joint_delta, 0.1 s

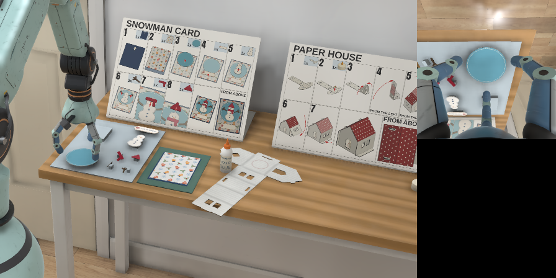R joints -20 35 110 -7 26 -54, 411 162 46, 0 0 -100, 18 98 0, 96, tips 0 -56 146, 49 28 146, -48 28 147. Torso joints 244. Base. Camera -719 -980 1014, 72 47 -50, 57 -82 5

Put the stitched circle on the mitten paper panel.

R500504500500496500501t500500500i500500500m500500500 B500500500
